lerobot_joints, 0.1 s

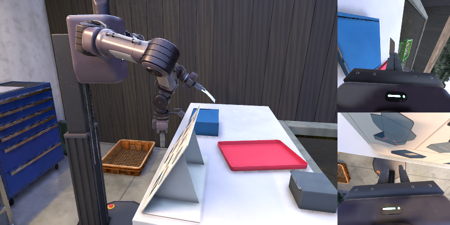R joints 79 34 -117 117 -61 -22 -12, 311 -105 890, 0 3 -100, 3 -100 -3, 28. L joints 85 87 -118 115 0 -17 -5, 551 340 1040, 82 -18 -54, 53 -11 84, 0. Torso joints 850. Base. Camera 366 -1028 1342, -3 95 -31, 100 2 -2
{"right_j1.pos": 79.5, "right_j2.pos": 33.8, "right_j3.pos": -117.4, "right_j4.pos": 117.3, "right_j5.pos": -61.4, "right_j6.pos": -22.2, "right_j7.pos": -12.3, "right_grip.pos": 25, "left_j1.pos": 84.6, "left_j2.pos": 86.9, "left_j3.pos": -117.7, "left_j4.pos": 114.7, "left_j5.pos": -0.1, "left_j6.pos": -17.3, "left_j7.pos": -5.3, "left_grip.pos": 0, "t1.pos": 850.3, "forward.pos": 0.0, "left.pos": 0.0, "turn_left.pos": 0.0}

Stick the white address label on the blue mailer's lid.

{"right_j1.pos": 79.5, "right_j2.pos": 33.9, "right_j3.pos": -117.4, "right_j4.pos": 117.3, "right_j5.pos": -61.4, "right_j6.pos": -22.1, "right_j7.pos": -12.5, "right_grip.pos": 26, "left_j1.pos": 80.9, "left_j2.pos": 82.8, "left_j3.pos": -119.4, "left_j4.pos": 113.7, "left_j5.pos": 5.7, "left_j6.pos": -20.3, "left_j7.pos": -5.8, "left_grip.pos": 0, "t1.pos": 850.2, "forward.pos": -0.1, "left.pos": 0.1, "turn_left.pos": 0.0}
